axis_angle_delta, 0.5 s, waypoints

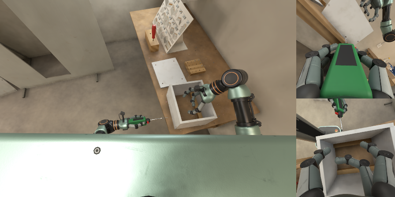R 365 -208 182, -8 50 -87, 100 6 -6, 43, tips 0 -47 145, 12 44 147, -12 -17 119. L 312 34 19, 17 -99 -1, -69 -13 71, 35, tips 0 27 145, 12 -26 146, -12 -25 146. Base. Camera 113 0 774, 42 0 -91, 1 -100 0

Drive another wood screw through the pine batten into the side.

right position: -0.1 0.0 -0.1; rotation: -0.57 0.80 -0.17 0.2; gripper: 4.3; thumb: 0.0 0.0 0.0; index: 0.0 0.0 0.0; middle: 0.0 0.0 0.0
left position: -0.2 -0.1 -0.3; rotation: -0.21 -0.68 -0.70 0.8; gripper: 2.0; thumb: 0.0 -4.3 -2.5; index: 0.0 3.5 -1.5; middle: 0.0 3.4 -1.5
base: 0.0 0.0 0.0
